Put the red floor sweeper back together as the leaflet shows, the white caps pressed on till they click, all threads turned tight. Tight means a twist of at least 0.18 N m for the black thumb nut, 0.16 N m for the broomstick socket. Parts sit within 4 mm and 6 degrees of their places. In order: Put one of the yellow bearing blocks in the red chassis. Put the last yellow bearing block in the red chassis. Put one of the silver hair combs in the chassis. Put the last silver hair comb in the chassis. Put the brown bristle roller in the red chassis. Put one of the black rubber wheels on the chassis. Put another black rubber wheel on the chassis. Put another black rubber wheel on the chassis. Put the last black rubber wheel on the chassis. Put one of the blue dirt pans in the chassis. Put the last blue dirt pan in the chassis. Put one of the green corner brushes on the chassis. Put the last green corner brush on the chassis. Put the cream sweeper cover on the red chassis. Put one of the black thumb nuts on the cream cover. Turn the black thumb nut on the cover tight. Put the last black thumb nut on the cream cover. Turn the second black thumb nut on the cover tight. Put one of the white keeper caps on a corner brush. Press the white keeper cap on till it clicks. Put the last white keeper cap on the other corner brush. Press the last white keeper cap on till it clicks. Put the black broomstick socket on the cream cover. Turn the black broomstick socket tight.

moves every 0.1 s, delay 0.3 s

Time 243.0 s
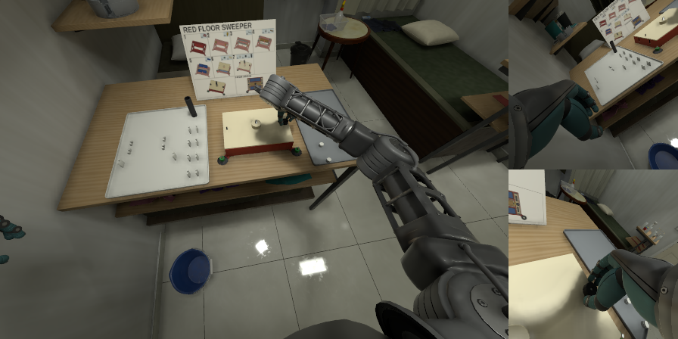C562 R531631380500600500577500564033t515523624i524571625m506570625r490540560e582594306 L374591255500600500513500401028t515475625i524431626m507431626r490460566e381603164 E475561

R500500500500459501500
R501501499500443501500
R502500499500439500500
R500499500500441500500
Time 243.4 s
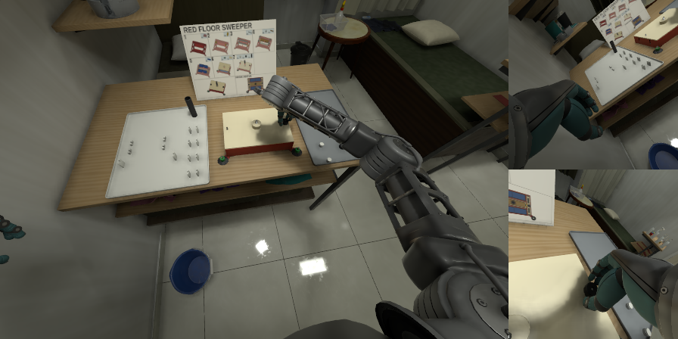C562 R531631380500600500558500581034t515522624i524571625m506571625r490540565e589594304 L374591255499600500513501401028t515475625i524431626m507431626r490460566e381603164 E475561

R499499500500445501500e534486486
R500499500500449502500
R501498501500453502500
R500499501500455501500
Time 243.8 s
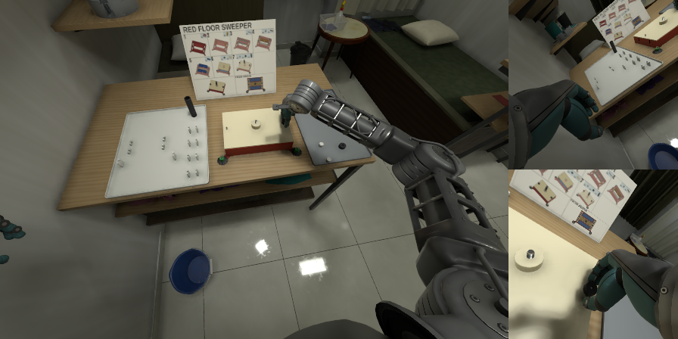C562 R531632379501600499479501598034t515522624i524571625m506571625r490540566e606590298 L374591255500600500513500401028t515475625i524431626m507431626r490460566e381603164 E475561

R500500500500456501500
R500500500500456501500
R500500501500456501500t500503500i500499500m500498500
R500500501501453501500t500505500i500496500m500495500
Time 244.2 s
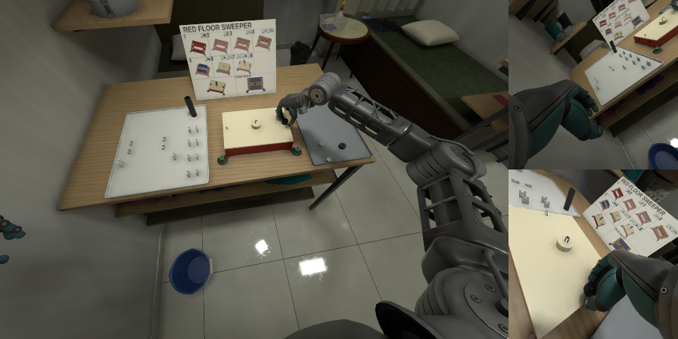C562 R531631379500600499420501559034t515522624i524571625m506571625r490540566e608588297 L374591255500600500513500401028t515475625i524431626m507431626r490460566e381603164 E475561

R500500500501450500500t500505500e457497522
R499499500500457500500t500505500i500496500m500495500
R499499500500475500500t500504500i500496500m501500500
R501501500500501500500t499500500i500496500m500501500
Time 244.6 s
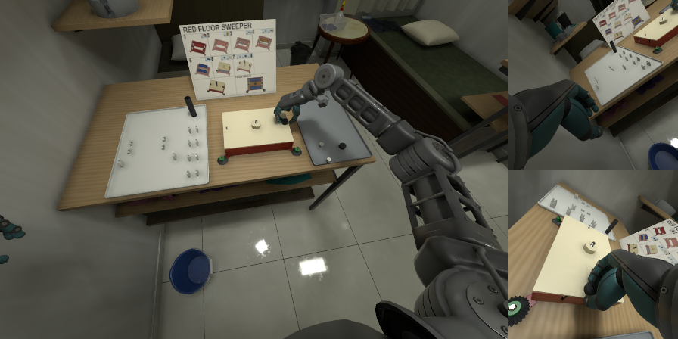C562 R531631380500600500400500497025t515527624i524567625m506567625r490540566e596590303 L374591255499600500513500401028t515475625i524431626m507431626r490460566e381603164 E475561

R501501500500529499500t499506499i500499500m500497499
R501501500500546499500t501519494i499494498m499490497r500500498e547502480
R501500499501549500500t503528490i498488496m499486495r500500497
R500500500501546500500t504530488i498486495m499485494r500500497
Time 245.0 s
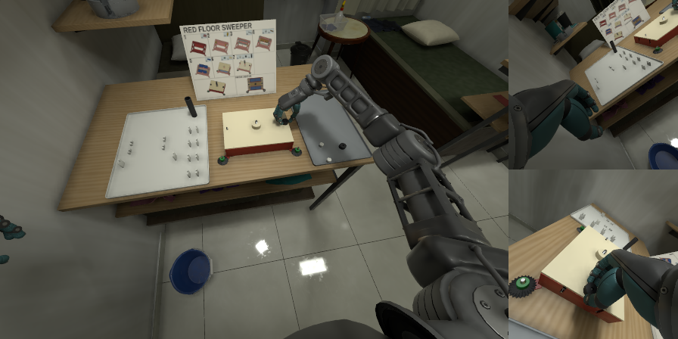C562 R531631380500600499400500501023t515527625i524565625m506566625r490540566e595589304 L374591255500600500513500401028t515475625i524431626m507431626r490460566e381603164 E475561

R499500500500544500500t504528489r500500497
R499500500500543501500t503526490r500500497
R500500500500544501500t503525491i497488496m500487495r500500497
R500500500500546500500t503524491r500500497
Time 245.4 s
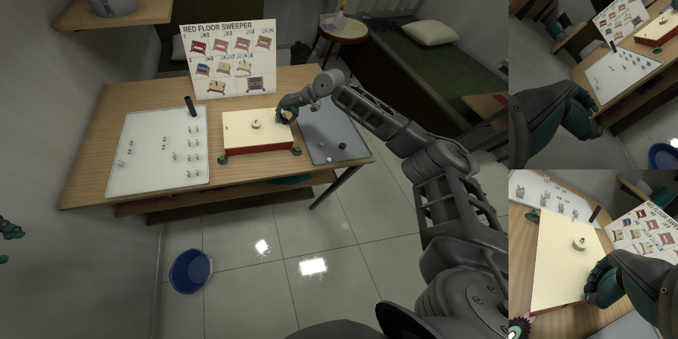C561 R536636380501600500427501568019t515530624i525564625m506564625r490540562e613593298 L379596255500600500513500401028t515475625i524431626m507431626r490460566e387607164 E475561

R499500501500549500500t503522492i498489496m500488495r500501497
R500500501500551500500t503521493i498489497m500489496
R500500501500556500500t502520493i498490497r500501498
R500500501500560500500r500501499
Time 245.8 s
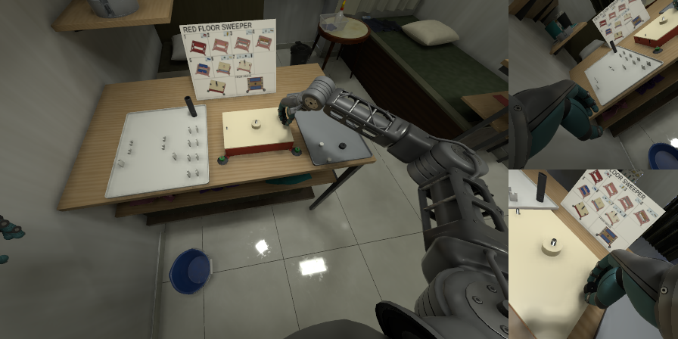C561 R536636380500600500475500597019t516530624i524564625m506564625r490540558e613593298 L379596255500600500513500401028t515475625i524431626m507431626r490460566e387607164 E475561

R500500501500562499500m500490496r500501499
R500500501500556499500t501519494m500491496r500502499
R500500500500535499500
Rt502521493m500490496
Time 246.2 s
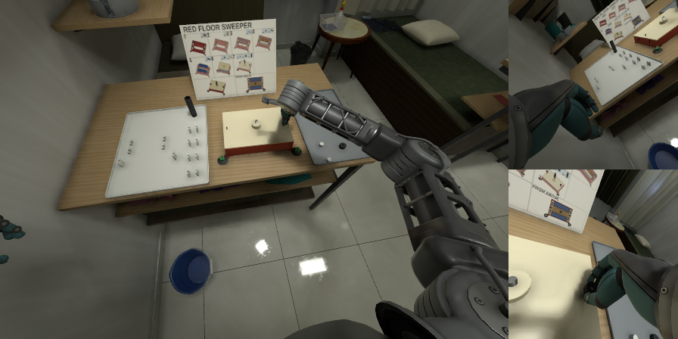C561 R536636380499600500554500584020t516529624i523564625m506564625r490542556e596598305 L379596255499600500513500401028t515475625i524431626m507431626r490460566e387607164 E475561

R501500500499502500500
hold
hold
Rt501515495i499493498m500493497
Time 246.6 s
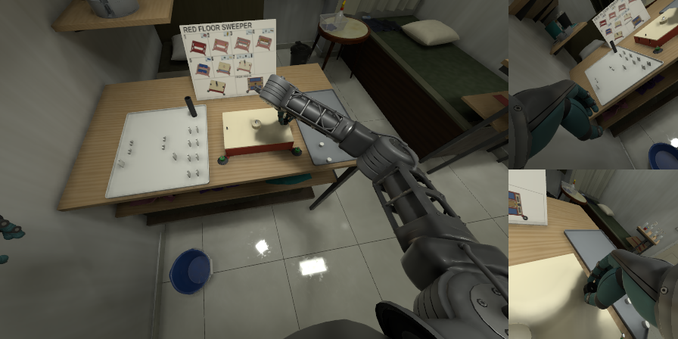C561 R536636380500600500577500564020t516529624i523564625m506564625r490543556e587599307 L379596255499600500513500401028t515475625i524431626m507431626r490460566e387607164 E475561

Rt500504499i500498499m500498499
Rt500499500i500501500m500501500
Rt500497500i500503500m500503500
Rt500495500i500506500m500506500
Rt499495500i500507500m500506500r500498504
Ri500503500m500504500r500499505
Rt499499500m500501500r500499505
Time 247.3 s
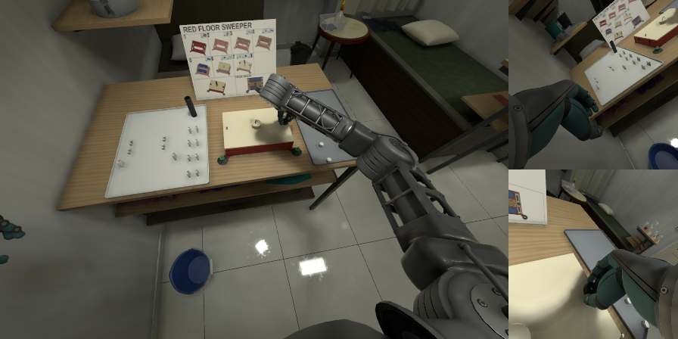C561 R536636380500600500577500564025t516526624i524567625m506566625r490543556e587599307 L379596255500600500513500401028t515475625i524431626m507431626r490460566e387607164 E475561

R500500500500495500500r500499505
R500500500500474500500r500499505e527495494
R501500500500452500500r500499504
R502500499500441500500
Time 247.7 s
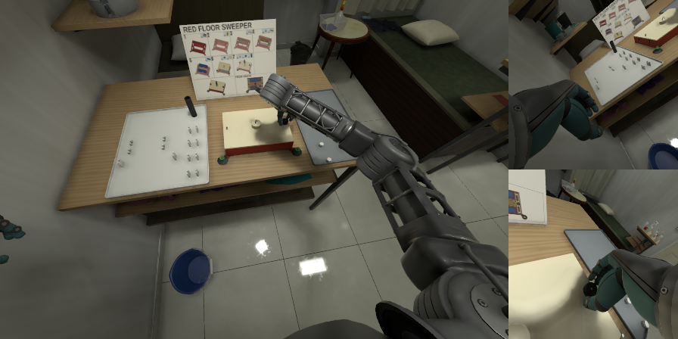C561 R536636380500600500577500564034t515522624i524571625m506571625r490542561e588599307 L379596255500600500513500401028t515475625i524431626m507431626r490460566e387608164 E475561

R501501499500439501500
R499499499500442501500e540488484
R500499500500446501500
R500499500500450501500e519488492
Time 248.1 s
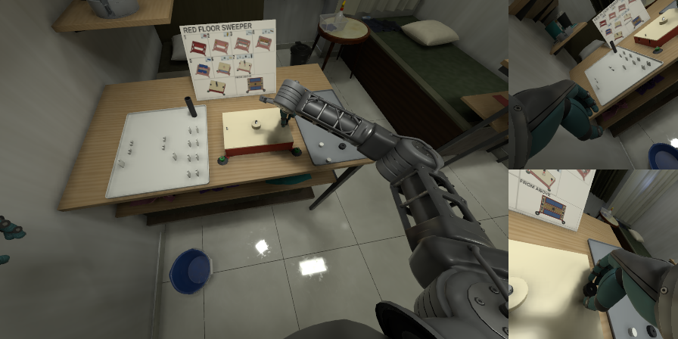C562 R531632380501600499511501599034t515523624i524571625m506571625r490541566e601591300 L374592255500600500513500401028t515475625i524431626m507431626r490460566e381603164 E475561

R501499501500453502500
R500499501500456502500
R500500501500457501500
R500500500501456501500
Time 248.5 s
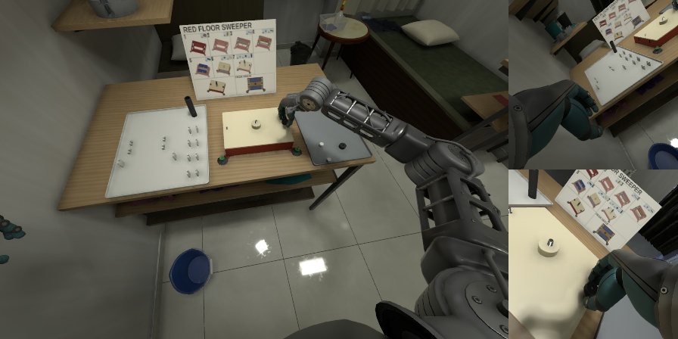C562 R531632379501600499449501586034t515523624i524571625m506571625r490541566e610587297 L374591255500600500513500401028t515475625i524431626m507431626r490460566e381603164 E475561

R500500501501455501500t500505500i500494500m500495500
R500500501500452500500i500491500
R499500500500450500500t500505500i500496500m500495500
R499499499500463500500t500504500i500502500m501500500
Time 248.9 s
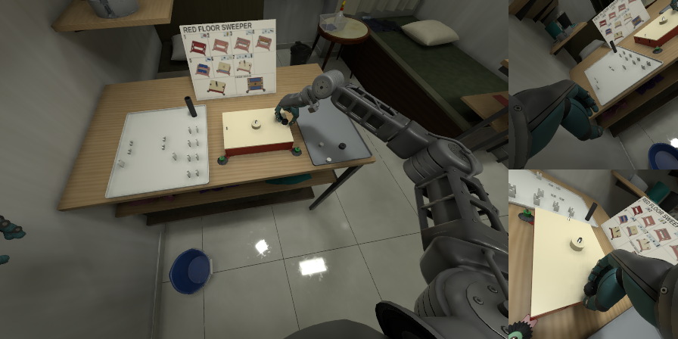C562 R531632380500600500409500540033t515523624i524570625m506571625r490541566e604589300 L374591255500600500513500401028t515475625i524431626m507431626r490460566e381603164 E475561

Rt500503499i500498499m500499499
R502501500500513499500t501517495i499491498m500493497r500500498
R501501501500538499500t503528490i498485496m499487495r500500497e540502484
R501500500501549500500t502523492i498489497m499489496
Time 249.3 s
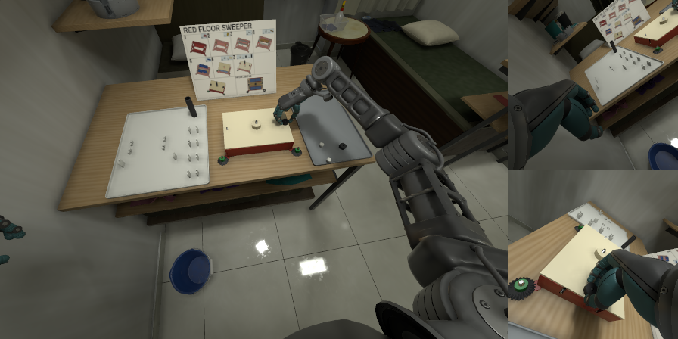C562 R531631379499600499401499484025t515527625i524567625m506566625r490541566e590588306 L374591255499600500513500401028t515475625i524431626m507431626r490460566e381603164 E475561

R500500500501548500500t503525490i498488496m499488495r500500497
R500500501500545500500t503528488i498485495m500486494r500500497
R500500501500544500500t503529488
R500500500500544500500t502528489r500500497
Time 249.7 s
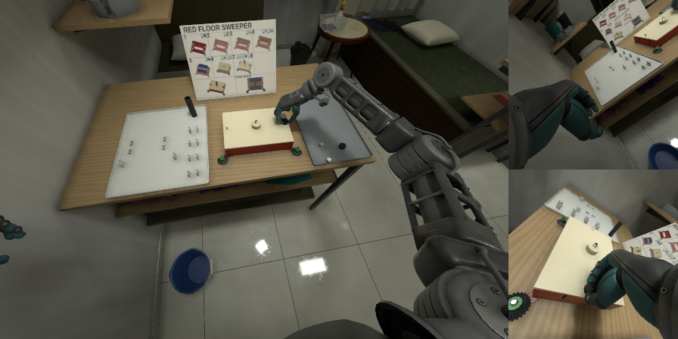C562 R531632379500600500406500534020t515530624i524564625m505565624r490541563e605588299 L374591254500600500513500401028t515475625i524431626m507431626r490460566e381603164 E475561

R500500500500544500500t502527489i497486495m500487495
R500500500500546500500t503525490i497488496m499488495r500501497
R500500500500549500500t503524491
R500500501500554500500t503522492i497489496m499489496
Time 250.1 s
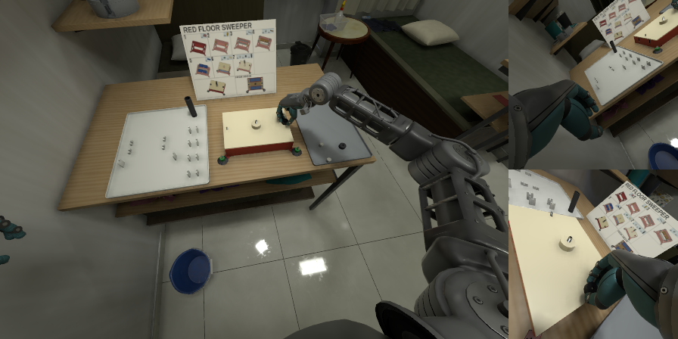C562 R531632379500600500443500582019t515530624i525563625m506565624r490541559e610587297 L374591255500600500513500401028t515475625i524431626m507431626r490460566e381603164 E475561

R501500501500558500500r500501499
R501500501500561499500t502521492m500490496
R501500501500562499500t501522492r499501499
R501500500500549499500
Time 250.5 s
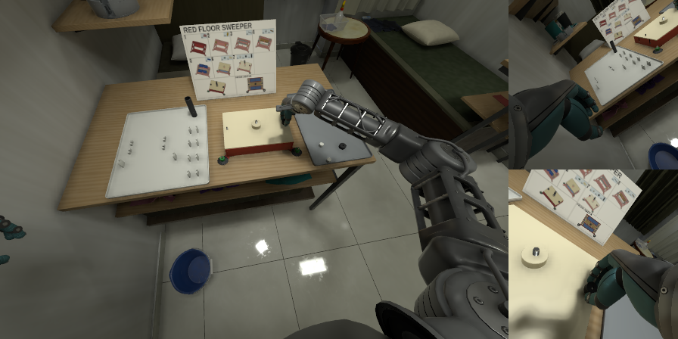C562 R531632379500600500511500599019t516530624i524564625m505564624r490542557e600591301 L374591255499600500513500401028t515475625i524431626m507431626r490460566e381603164 E475561

R501500500500525499500t501525491i498488496m500490496e476499507
hold
hold
hold
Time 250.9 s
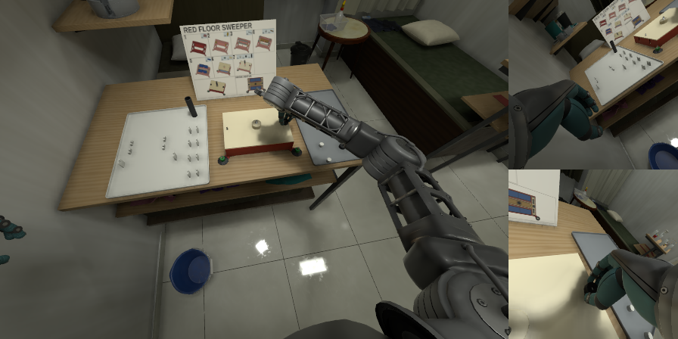C562 R531632380499600500576500565020t516530624i523564625m505564624r489543556e583593306 L374591255499600500513500401028t515475625i524431626m507431626r490460566e381603164 E475561

R500500500500500500500
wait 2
R501500500
Rt501516496i499492498m500493498
Rt500503500i500499500m500499500
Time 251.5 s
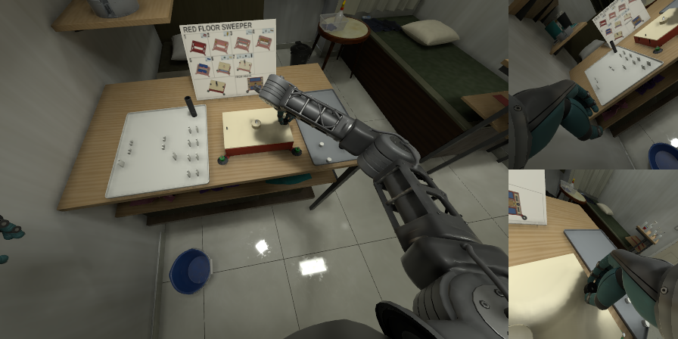C561 R536636380500600500577500564020t515529624i523564625m505564625r489543556e587597307 L379596255500600500513500401028t515475625i524431626m507431626r490460566e387607164 E475561

Rt500498500i500502500m500502500
Rt500497500i500504500m500504500
Rt500497499i500504500m500505500
Ri500503500m500503500
Rt500497500i500501500r500500501
Ri500501500m500501500r500499505
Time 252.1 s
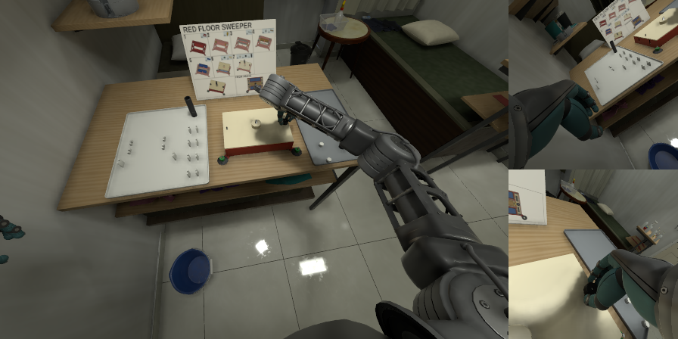C561 R536636380500600500577500563027t515526624i523567625m505568625r489543556e588597307 L379596255500600500513500401028t515475625i524431626m507431626r490460566e387608164 E475561

R500500500500491500500i500502500m501501500
R500500500500468500500r501499505
R502500499500449500500r501499505
R503500498500440500500r500499505
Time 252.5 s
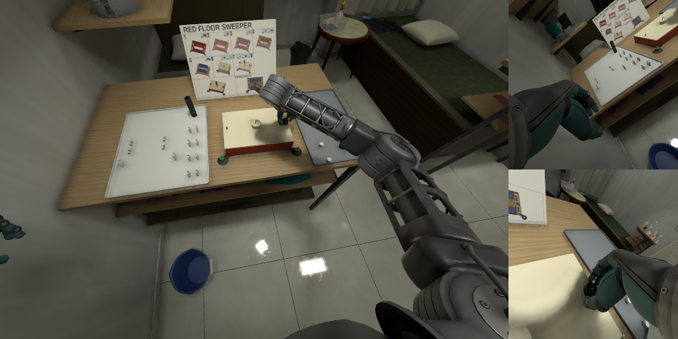C561 R535636380500600500574500567032t515523624i523569625m506570625r489542560e589597307 L379596255500600500513500401028t515475625i524431626m507431626r490460566e387608164 E475561

R501500499500440501500e548488482
R500499500500443501500
R500499500500447501500e527487488
R500499500500451501500
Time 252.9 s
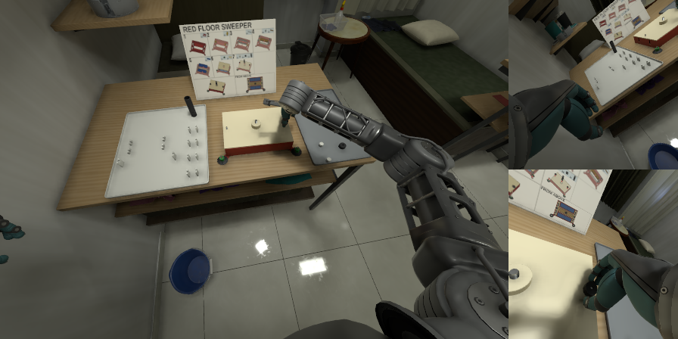C561 R536637380501600500507500600033t515523624i523570625m506570625r490541565e608595301 L379596255500600500513500401028t515475625i524431626m507431626r490460566e387608164 E475561

R501499501500454501500
R501499501500456501500
R500500501500456501500
R500500500500456501500
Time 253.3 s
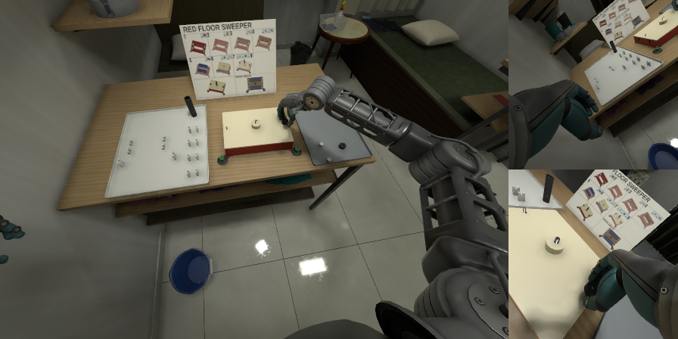C561 R536636380501600500440501580033t515523624i523570625m506570625r490541566e615591298 L379596255500600500513500401028t515475625i524431626m507431626r490460566e387608164 E475561

R499500501500455501500t500509500i500492500m500492500
R500500501500451500500t500511500i500490500m500490500
R499500500501451500500t500502500i500498500m500499500
R499500499500467500500t500506498i499499499m500499498r500500499
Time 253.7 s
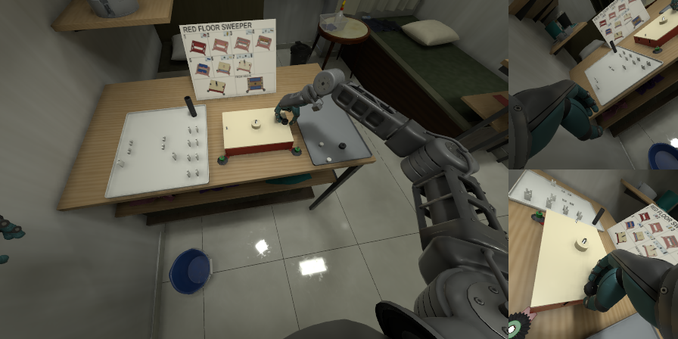C561 R536636380500600499405500530029t515525624i523569625m506568625r490541566e608593301 L379596255500600500513500401028t515475625i524431626m507431626r490460566e387607164 E475561

R500500499500487500500t502521492i499494497m500493496r500500497
Rt503533486i498487495m499487494
Rt503530488r500500497
Rt502527489i499486496m499485494r500500497
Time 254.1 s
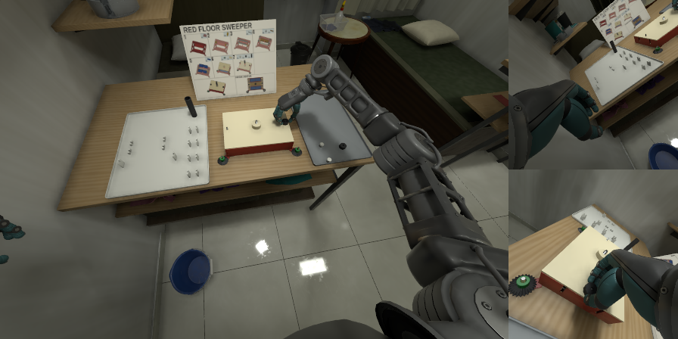C561 R536636380500600499401499483022t516529624i523565624m506566624r490541565e595593307 L379596255499600500513500401028t515475625i524431626m507431626r490460566e387608164 E475561

Rt501520493i499490497m500489496
R500500500500503500500t502526490i499488496m500487495r500501497
R500500500500518500500t501521493i499491498m500490497e523500492
R500500501500535500500r500501497
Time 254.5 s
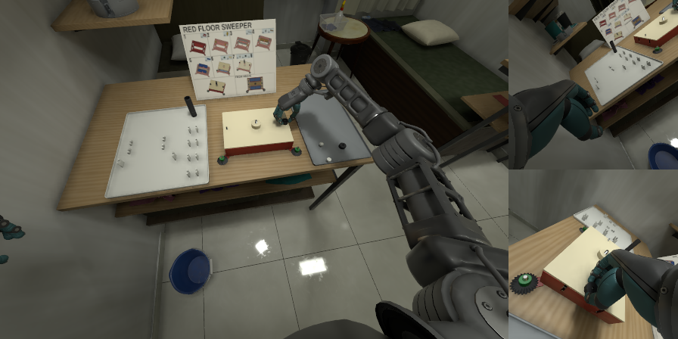C561 R536636380500600500401500483020t516530624i524564624m505565624r490541561e595593307 L379596255500600500513500401028t515475625i524431626m507431626r490460566e387607164 E475561

R500500500500544500500
R500500500500545500500i498491497r500501498
R500500500500544500500t502525491i498489496m500488495r500501498
R500500501500543500500t503530488i497486495m500486494
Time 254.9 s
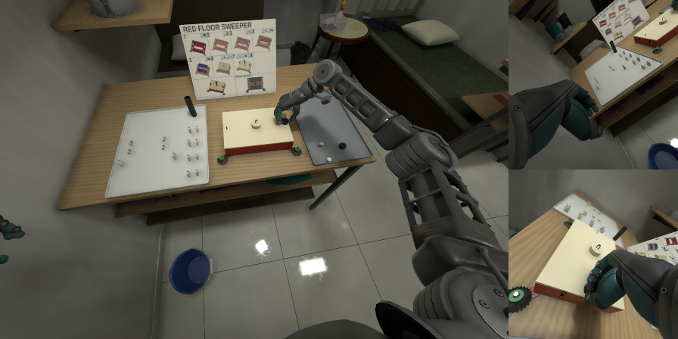C561 R536636380500600500403500524020t515530624i524564625m505565624r490542557e607593302 L379596255500600500513500401028t515475625i524431626m507431626r490460566e387607164 E475561

R500500500500544500500t504531487m500485493e510499494
R500500500500545500500
R500500501500546500500
R500500501500547500500
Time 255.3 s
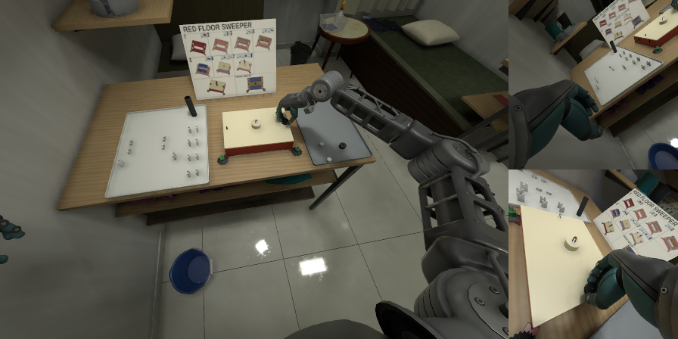C561 R536636380500600500441500581019t515530624i523564624m506565624r490543555e615591298 L379596255500600500513500401028t515475625i524431626m507431626r490460566e387607164 E475561

R501500501500547500500
R501500501500546500500
R501500501500546500500t503529488m500486494
R501500500500547499500t502521492i499490497m500490496e463504515
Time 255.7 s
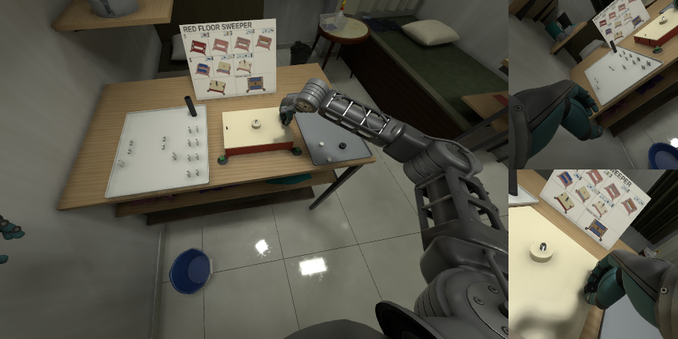C561 R536636380500600500502500600019t515530624i523564624m506564624r490543555e610594300 L379596255499600500513500401028t515475625i524431626m507431626r490460566e387607164 E475561

R501500500500547499500i499491497
R501500500500545499500
R501500500500531500500
hold
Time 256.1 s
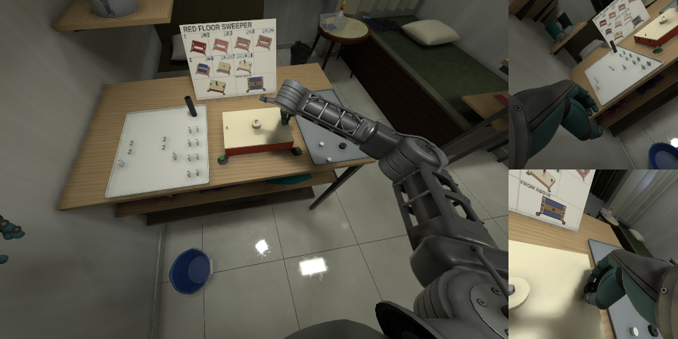C561 R536636380500600500557500582020t515530624i524564624m506564624r490543555e596596306 L379596255499600500513500401028t515475625i524431626m507431626r490460566e387607164 E475561

R501500499500503499500
Rt503523492i498490497m500489496
Rt503526490i498488496m500488495
Rt503524491i498489496
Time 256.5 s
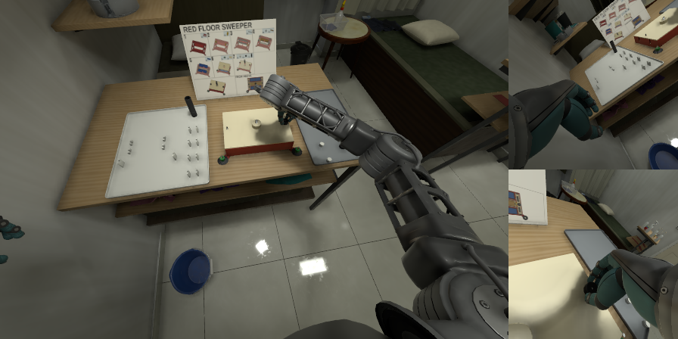C561 R536636380500600501577500564020t515530624i524564624m506564624r490543555e588597307 L379596255499600500513500401028t515475625i524431626m507431626r490460566e387607164 E475561

Rt501510497i499495499m500495498
R501500500t500499500i500501500m500501500
Rt500497500i500503500m500503500
Rt500496500i500505500m500504500
hold
Ri500501500
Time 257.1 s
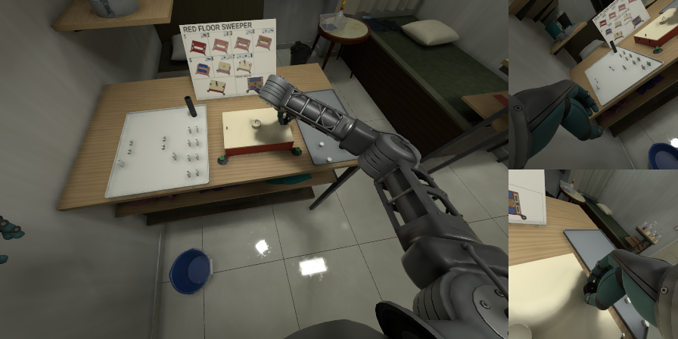C561 R536636380501600501577499563024t516527624i524566624m506566624r490543555e588597307 L379596255500600500513500401028t515475625i524431626m507431626r490460566e387607164 E475561

Rt500498500r500499503
R500500500500498501500i500501500m500501500r500499505
R500500500499480501500i500502501m500501501r500499505e521495496
R500500501499457500500t499499501m500501501r500499506
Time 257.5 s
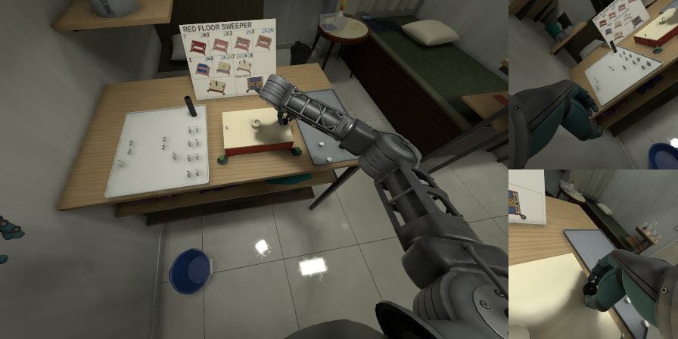C561 R536636380501600501577499563030t516525624i524569625m506569624r490543556e588597307 L379596255500600500513500401028t515475625i524431626m507431626r490460566e386607164 E475561

R502500500500443500500r500499505
R501501499500439501500r500499504
R500500499500441501500e543489482
R499500499500445501500
